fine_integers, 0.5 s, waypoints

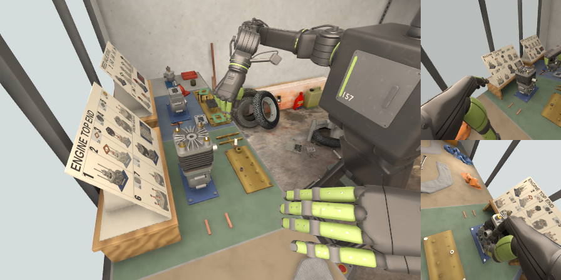R 395 -180 262, -1 0 -100, 80 59 -1, 0, tips 15 36 124, 16 58 126, 7 45 63, -10 42 56, -22 41 51. L 410 230 358, 4 -51 -86, -88 38 -27, 96, tips 8 30 114, 22 -117 119, 4 -118 124, -14 -119 117, -38 -123 85. Base. Camera 610 320 623, -20 -73 -65, -95 30 -4
39527,-18043,26182,-14125,-27953,118,24,1504,3619,12439,1628,5834,12614,679,4451,6288,-1007,4200,5616,-2197,4149,5090,41045,23040,35842,14713,-24052,6864,9600,750,2987,11372,2239,-11696,11924,421,-11846,12364,-1369,-11946,11668,-3776,-12321,8495,0,0,0

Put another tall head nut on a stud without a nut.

47071,-18510,30038,-8899,-30078,60,39,1699,5370,11854,1879,4113,11986,678,4450,6273,-1054,4147,5680,-2160,4151,5076,41081,23049,35835,14710,-24053,6874,9600,800,2970,11410,2220,-11745,11891,425,-11843,12369,-1375,-11990,11704,-3748,-12382,8496,2,-14,0
